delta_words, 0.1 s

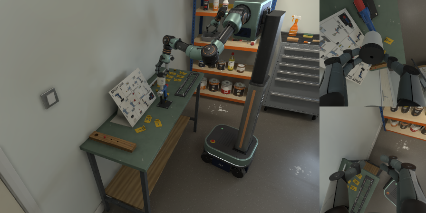R 485 609 2178, -29 86 42, 95 29 5, 33, tips 0 -26 145, 12 25 147, -12 24 147. L -10 670 1381, -26 95 -18, 59 1 -81, 48, tips 0 32 145, 12 -35 146, -12 -33 146. Base. Camera 979, -2 57 82, 100 3 0

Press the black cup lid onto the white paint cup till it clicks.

R right 0 open 1t500500500i500500500m500500499 L right 1 down 1 close 15t500475492i500522495m500522494 B500500500
